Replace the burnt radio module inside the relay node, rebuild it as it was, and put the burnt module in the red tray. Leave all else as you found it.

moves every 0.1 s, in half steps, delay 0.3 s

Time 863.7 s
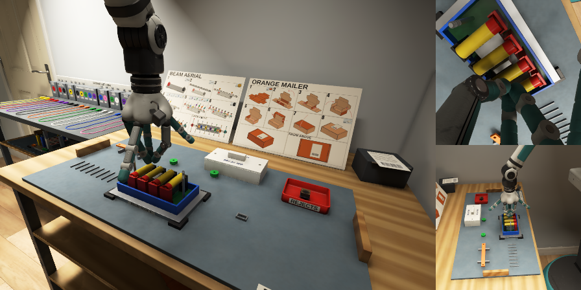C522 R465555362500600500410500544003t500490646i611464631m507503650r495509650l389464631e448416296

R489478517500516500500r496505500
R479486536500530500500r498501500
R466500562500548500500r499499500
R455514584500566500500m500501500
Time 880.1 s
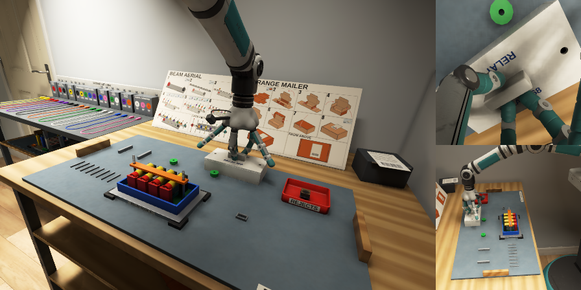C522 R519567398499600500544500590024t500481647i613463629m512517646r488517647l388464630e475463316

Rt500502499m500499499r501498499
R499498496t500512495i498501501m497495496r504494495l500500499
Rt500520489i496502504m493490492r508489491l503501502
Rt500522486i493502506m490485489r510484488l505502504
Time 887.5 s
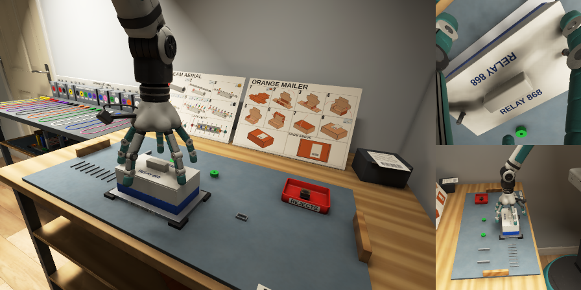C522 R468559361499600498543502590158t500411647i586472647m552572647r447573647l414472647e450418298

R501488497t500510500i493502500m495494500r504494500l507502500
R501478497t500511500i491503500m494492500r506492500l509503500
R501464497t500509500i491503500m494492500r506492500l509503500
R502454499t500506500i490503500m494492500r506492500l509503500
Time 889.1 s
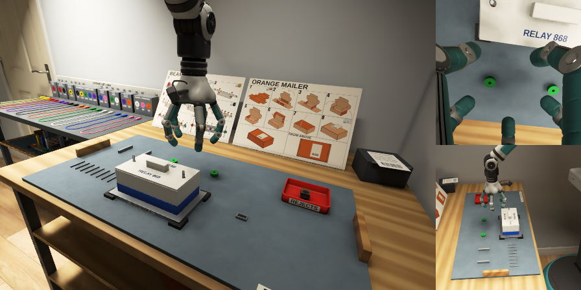C522 R489547377500600499461501592086t500443647i546485647m527538647r471540647l454485647e457423300

R531534520502464499500t500511500i489504500m494491500r507490500l511504500
R517538511502480499500t500511500i495501500m498496500r506492500l507502500
R505542502t500511500i495501500m498497500r503496500l505501500
R499544498t500511500i496501500r502497500l504501500
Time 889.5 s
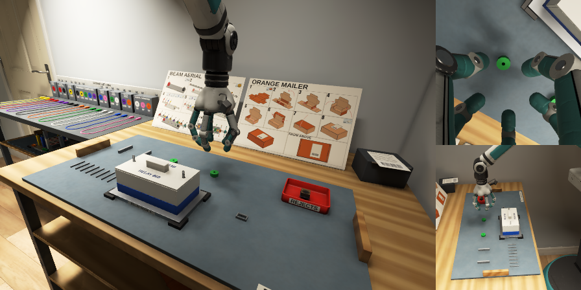C522 R501554386500600499422500563059t500456646i533489647m519526646r479529647l467489647e464435308

R499540498502500499500t500504499i493502498m496495498r504494498l507502498
R499534498t500516492i474509486m484479487r516479486l526509486
R499526498t500502500i500501500m500500501r500501500l500500501
R499518498t500504500i496501499m498497499r502497499l504501499
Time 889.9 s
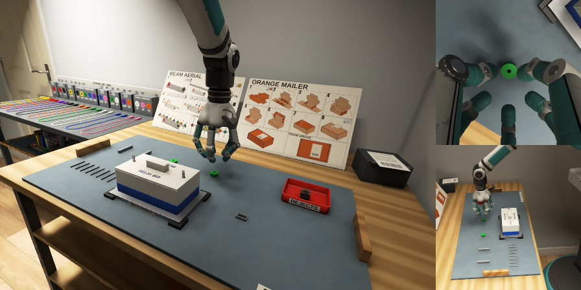C522 R502564387500600500419500558041t500470647i527491647m516522646r484522647l473491647e466442311

R499510498t500495504i513496506m508511506r492511506l487496506
R501506497
hold
Rm502502501
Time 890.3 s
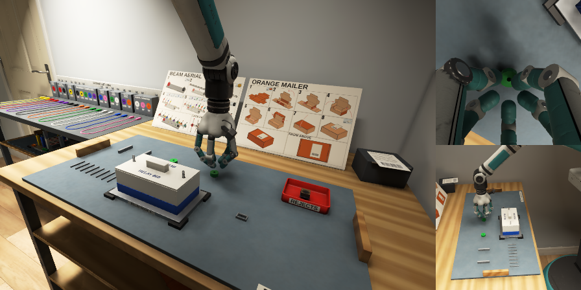C522 R502569387500600500418500558025t500476645i518494643m511515644r489515643l483494644e467445313

hold
hold
R497508499
R497520499
R497526499
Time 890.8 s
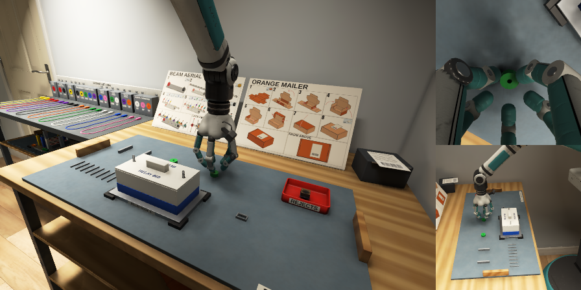C522 R503570387500600500418500558038t500473647i526492646m516522647r485522646l475492647e467446313

R500524500
R499520498
R501512497
R501504497
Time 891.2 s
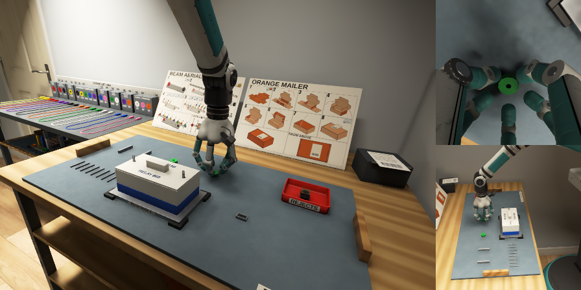C522 R502574387500600500418500558038t500473647i526492646m516522647r485522646l475492647e468448314

hold
R499500498
hold
hold
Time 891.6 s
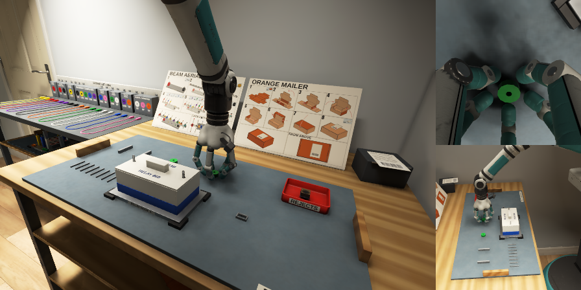C522 R502577387500600500418500558038t500473647i526492646m516522647r485522646l475492647e468451315

hold
Rt500504500i497501500m498497500r501498500l503501500
Rt500505500i496501500m497496500r502496500l505501500
Rt500505500i495501500m497496500
Rt500505500i495501500m497496500r503496500l505502500
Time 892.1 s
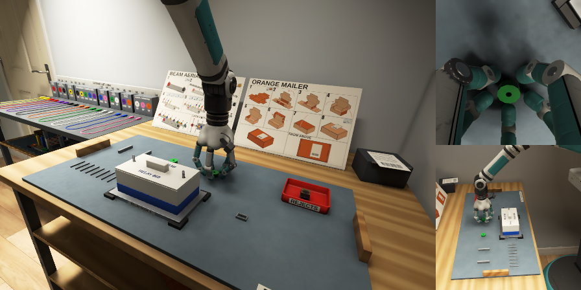C522 R502578387500600500418500558038t500473647i526492646m516521647r485522646l475492647e468451315

Rt500505500i495501500m497496500r503497500l505502500
Rt500505500i495502500m497496500r503496500l505502500
Rt500505500i495502500m497495500r503496500l505502500
Rt500501499i499501499m499498499r501499499l502501499
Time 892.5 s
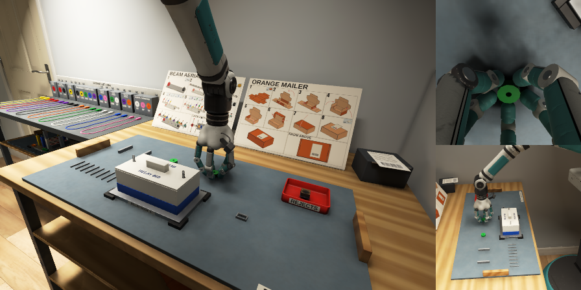C522 R502578387500600500418500558026t500480647i520493647m512517647r487518646l480493647e468451315

Rt500505497i492502496m494492495r505494496l509502495
Rt500510493i485504491m490487490r509488491l515504490
Rt500513493i482506489m488484488r511485490l519506489
hold
R499494498r510487491l518505490
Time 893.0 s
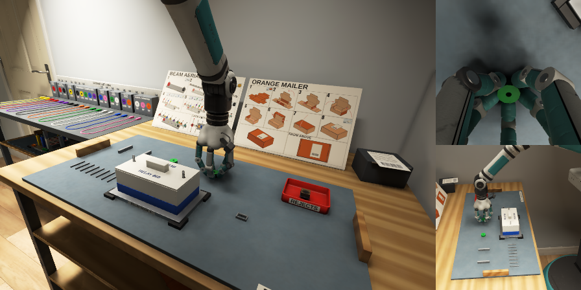C522 R502578387500600500418500558021t500482647i518494647m511515647r489516647l482495647e468451315

R499488498
R499480498
R500472496500498500500
R496464489500488500500
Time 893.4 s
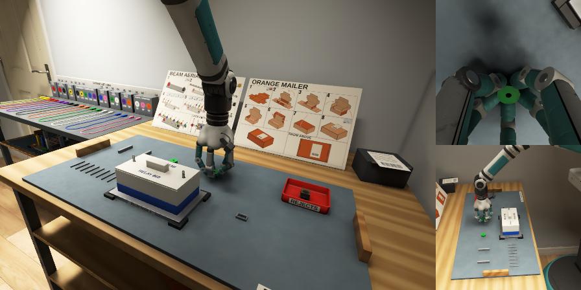C522 R502577387500600500418500558019t500483646i517494646m510514646r489514646l483495646e468451315

R490458478500474500500
R481446462500454500500
R474432442500432500500
R467426429500414500500
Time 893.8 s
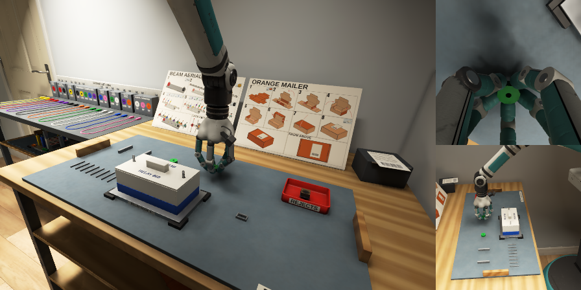C522 R502572386500600500416500555019t500483646i517494646m510514646r489514646l483495646e467446313

R461430421498404501500
R461442419498400501500
R461460421498400501500
R464480428498410501500
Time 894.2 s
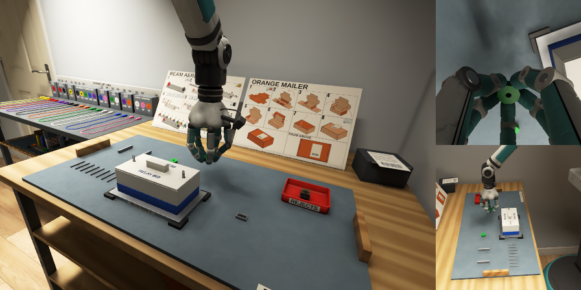C522 R496558375501600501400500509019t500483646i517494646m510514646r489514646l483495646e463429304

R471496440498426501500r511488491l518504489
R482504458500448500500
R490508474500470500500
R495510487499486503500
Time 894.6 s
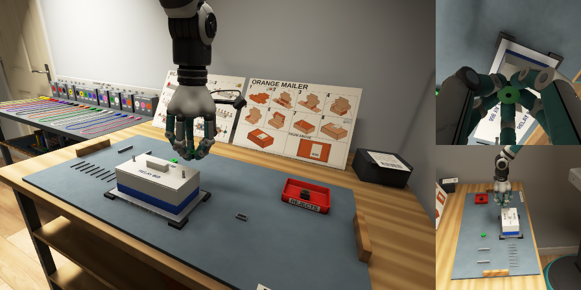C522 R488550358500600500420501441019t500483646i517494646m510514646r489514646l483495646e457415292

R499508496
R501504497
hold
hold
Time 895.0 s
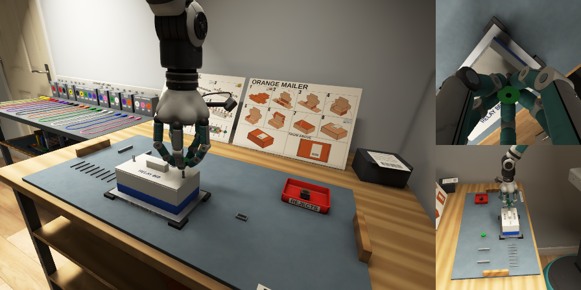C522 R485551352500600500439500421019t500483646i517494646m510514646r489514646l483495646e456413289

hold
R500502500
R500508500
R501510497
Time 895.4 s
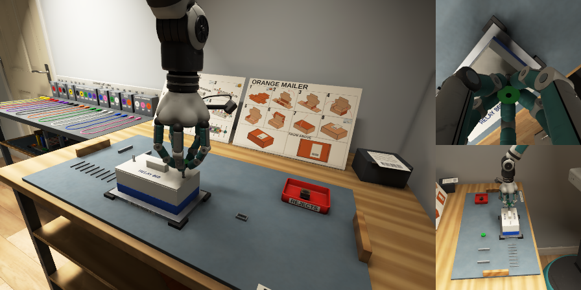C522 R485552352499600500439500421019t500483646i517494646m510514646r489514646l483495646e456414290

R501508497
R501504497
R499502498
Ri484507490r512488491l518503490
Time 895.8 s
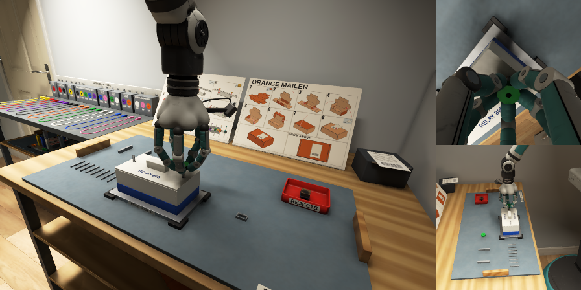C522 R485554352499600500439500421019t500483646i517494646m510514646r489514646l483495646e457415291

R501500497
hold
hold
R499500498
R499504498
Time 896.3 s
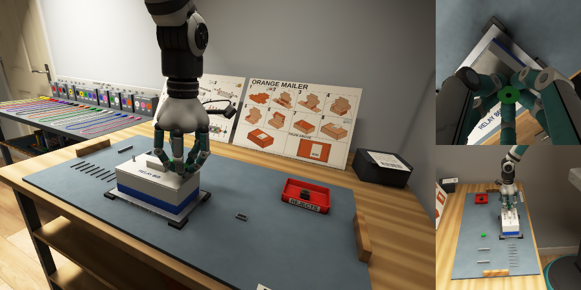C522 R485555352499600500439500421019t500483646i517494646m510514646r489515646l483495646e457415291

R499508498
R501510497
R501508497
R502504499501502497500
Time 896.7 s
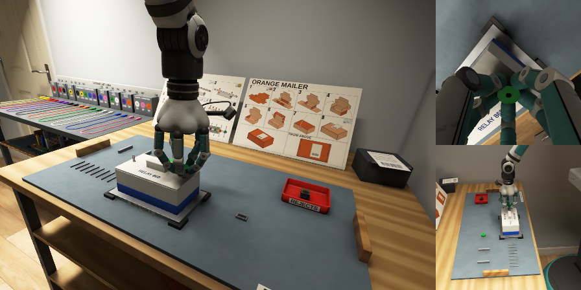C522 R485556352499600500439500421019t500483646i517494646m510514646r489515646l483495646e457415292

R499500498501512497500
R499500498500528500500
R501500497501558502500
R501500497500588500500
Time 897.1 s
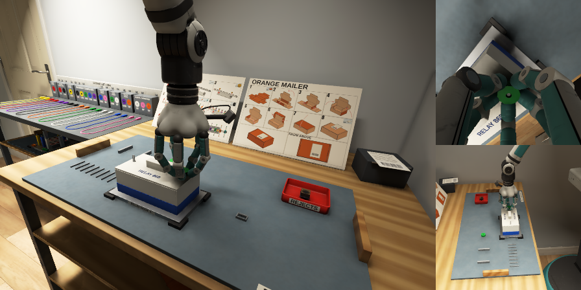C522 R485557352500600500437500422019t500483646i517494646m511514646r489515646l483495646e457416293

R501500497500602500500
R499500498500604500500
R499500498500604500500
R499500498500604500500
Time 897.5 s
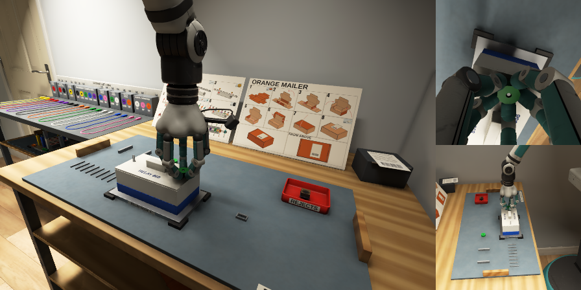C522 R485557352500600500407500463019t500483646i517494646m511514646r490515646l483495646e457416293

R499500498500604500500
R500500500500604500500
R500500500501604502500
R502498499502606499500
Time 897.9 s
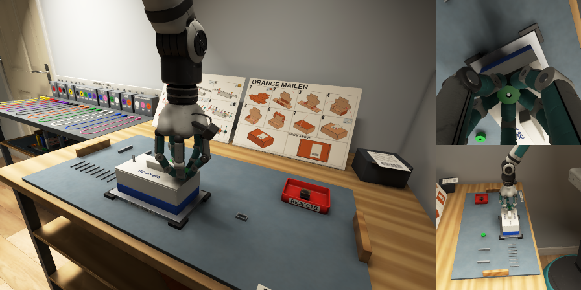C522 R485557352500600500408500539019t500483646i517494646m511514646r490515646l483495646e457416293

R502498499500606500500
R500500500500604500500
R500500500500604500500
R500498500502604499500
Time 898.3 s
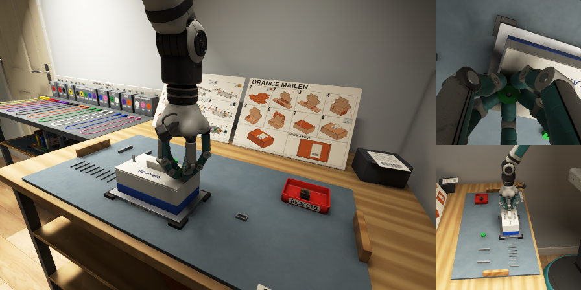C522 R485557352500600500464500593019t500483646i517494646m511514646r490515646l483495646e457416293

R500498500502604499500
R502498499500604500500
R502498499500604500500
R502498499502604499500
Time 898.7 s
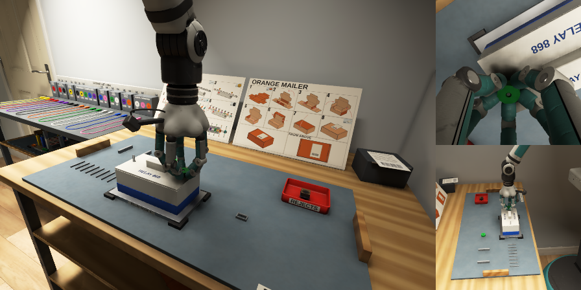C522 R485557352500600500541500591019t500483646i517494646m511514646r490515646l483495646e457416293

R502498499502604499500
R502498499502604499500i484508490r510488491l518502490
R502498499500604500500
R502498499500604500500
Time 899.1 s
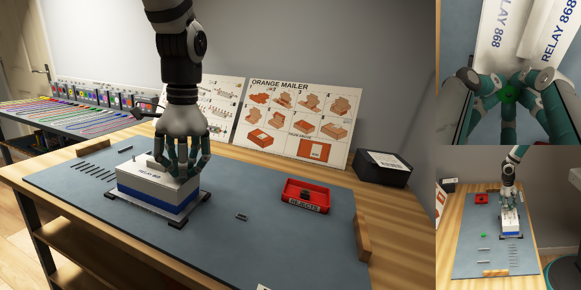C522 R485557352500600500593500536019t500483646i517494646m511514646r490515646l483495646e457416293

R502498499502604499500
R502498499502604499500
R502498499500604500500
R502498499500604500500
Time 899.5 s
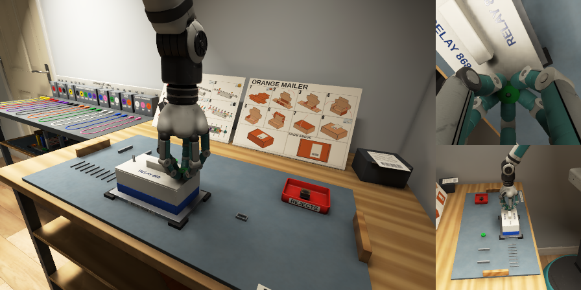C522 R485558352500600500591500459019t500483646i517494646m510514646r489514646l483494646e457417293

R502498499502604499500
R501498497502602499500
R501498497500582500500
R501498497500558500500
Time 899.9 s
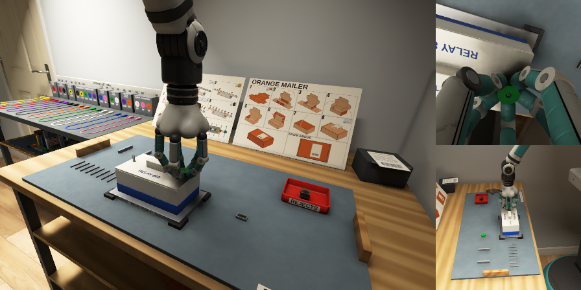C522 R485558352500600500535500406019t500483646i517495646m510514646r489514646l483494646e457417293

R501498497500530500500
R501498497500510500500i483506490r512489491
hold
hold
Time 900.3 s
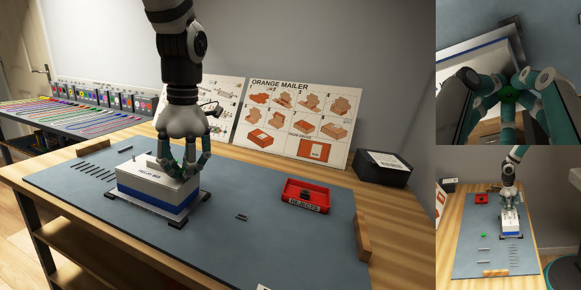C522 R485558352500600500481500402019t500483646i517495646m510514646r489514646l483494646e457416293

R501500497500498500500t500509495i487505493m491488492r509491494l514502493
R501500497500496500500t500503499i496502498m497496498r503497498l505501498
R501500497500490500500t500499500i501500500m500501500r500501500l499500500
R501500497500478500500
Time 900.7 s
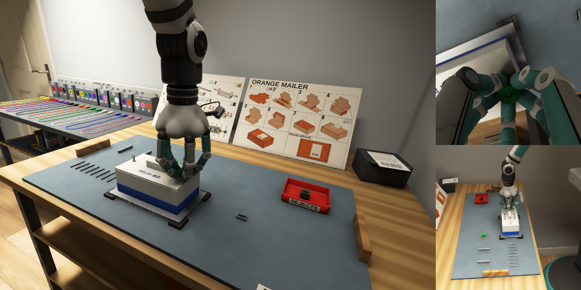C522 R485558352500600500479500402019t500483646i517494646m510514646r489515646l483494646e457416293

R501502497500460500500t500499500i501500500m501500500r500501500
R501502497500440500500m501500500l500500499
R499500498500420500500t500497500i503499500m502502500r499502500l498499500
R499498498500406500500t500495499i504498499m504504499r498504499l495498499
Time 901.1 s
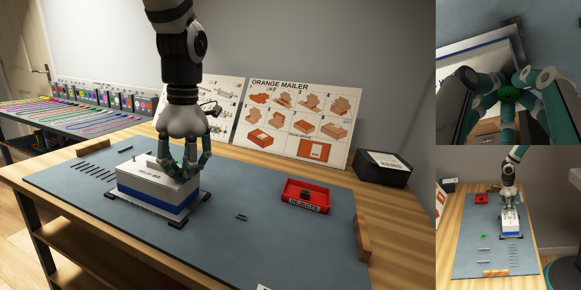C522 R485558352500600500492500400023t500481647i519494646m511516647r488516646l481494647e457416293

R500498496500400500500t500495500i503499500m504504499r498504500l495499500
R501498497500398500500t500497500i502499500m502502500r499502500l497499500
R501498497500398500500i501500501
R499498498500398500500
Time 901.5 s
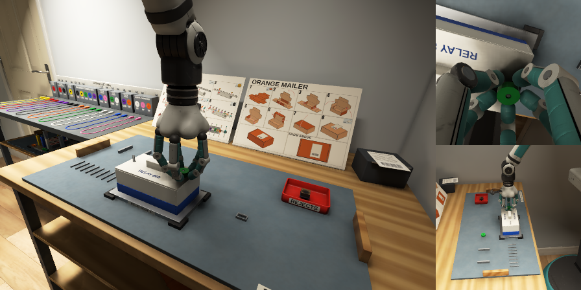C522 R485558352500600500552500415030t500477646i521493646m513518646r486518646l479493646e457417293

R499498498501398502500
R501498497501398502500
R501498497500398500500
R501498497500398500500
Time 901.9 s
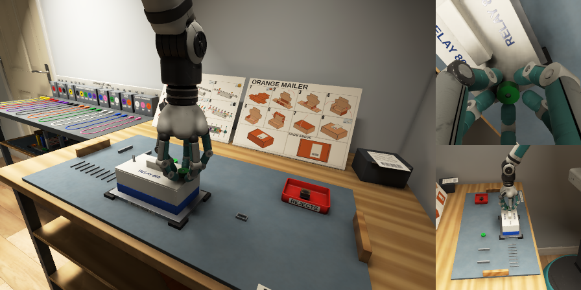C522 R485558352500600500597500476033t500475646i523493647m515520647r486520646l477492646e457416293

R499500498500398500500
R499500498500398500500
R499498498500398500500
R501498497500398500500i501499500
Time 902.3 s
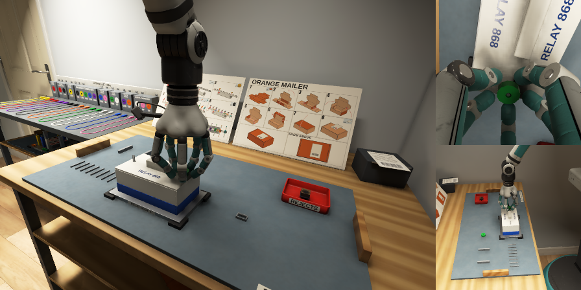C522 R485558352500600500586500550033t500475646i523493647m515520647r486520646l477492646e457416293

R501498497500398500500
R501498497500398500500
R499498498500398500500
R499498498500398500500
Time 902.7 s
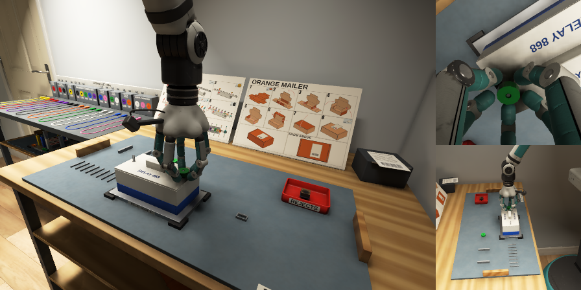C522 R485558352500600500526500596033t500475646i523492647m515520647r486520646l477492646e457417293

R501498497500398500500
R501498497500398500500
R502500499502398499500
R500500500502398499500
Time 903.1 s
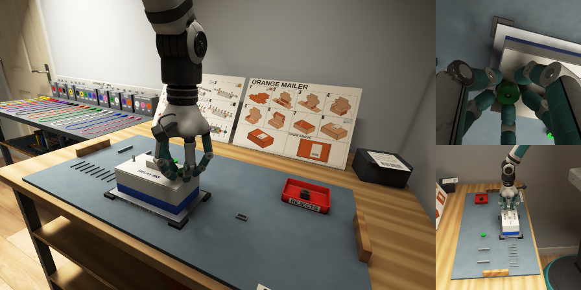C522 R485558352500600500451500587033t500475646i523492647m514520647r486520646l477492646e457416293

R499498498500398500500
R499498496500398500500
R501498497500398500500
R501498497500398500500
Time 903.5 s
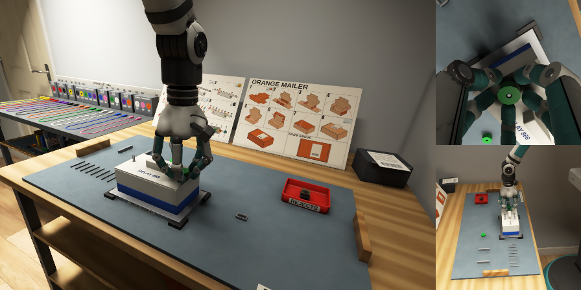C522 R485558352500600500404500528033t500475646i524492647m515520647r486520646l477492646e457417293

R501498497500398500500r500500501
R499498498500414500500
R499498498500436500500
R501498497500462500500
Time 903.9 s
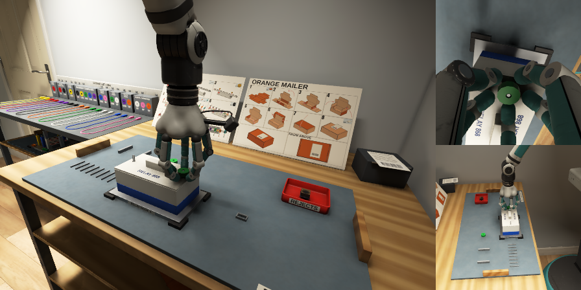C522 R485558352500600500412500453033t500475646i524492647m515520647r486520646l477492646e457416293

hold
R501500497500498500500
hold
R499498498
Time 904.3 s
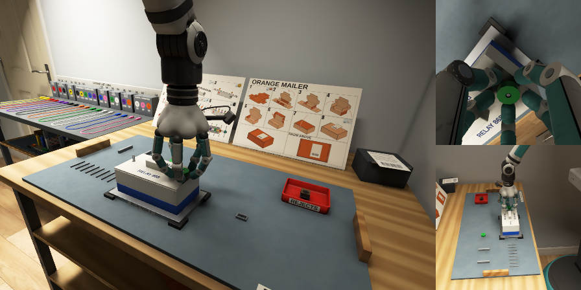C522 R485558352500600500438500421033t500475646i524492647m515520647r486520647l477492646e457417293

hold
hold
R499498498
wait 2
R501498497502504499500i499501500r501499500
R501498497502510499500t500504500i496502500m497497500r503496500l503501500
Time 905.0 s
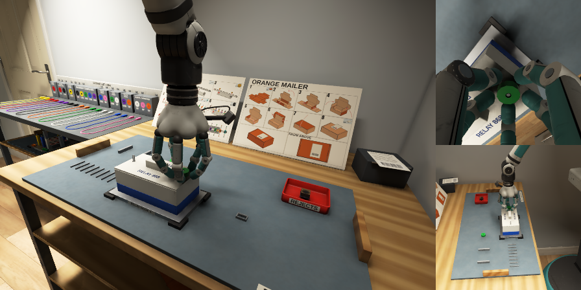C522 R485558352500600500438500421033t500475646i524492647m515520647r486520647l477492646e457417293

R501498497500520500500t500505500i495502500m497496500r504495499l504502500
R501498497500536500500t500505500i495502500m497496500r504495499
R499498498500564500500t500505500i495502500m497496500r503495500l504502500
R499498498500588500500t500505500i495502500m497496500r500499500l504501500
